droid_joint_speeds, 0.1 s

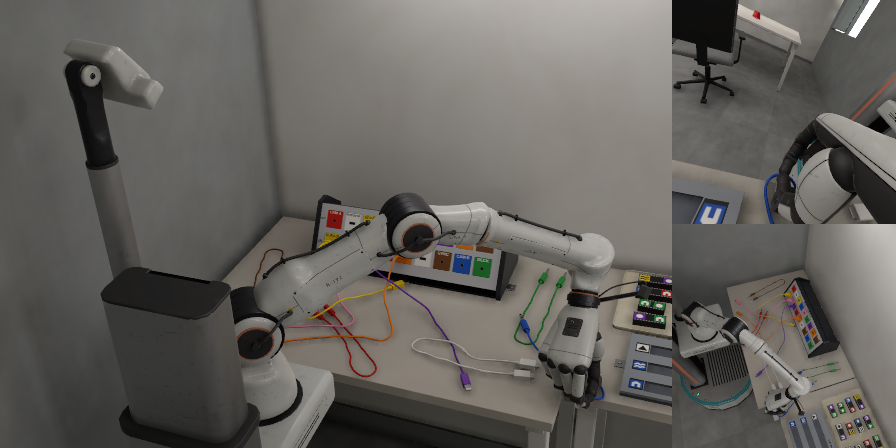R joints 54 58 59 -64 106 120, 327 -605 -2, -5 -20 -98, -96 26 0, 0, tips 25 56 154, 27 73 157, 10 64 88, -15 61 79, -31 60 72. Torso joints 442. Base. Camera -1021 -693 1178, 79 36 -50, 38 -92 -7

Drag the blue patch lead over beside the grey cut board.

[0.00, 0.00, 0.00, 0.00, 0.00, 0.00, 1.00, -0.005, -0.052, 0.011, -0.015, 0.066, 0.016, -0.005, -0.005, 0.035, 0.003, -0.019, 0.027, 0.000, -0.008, 0.023, 0.000, 0.000, 0.000, 0.00]
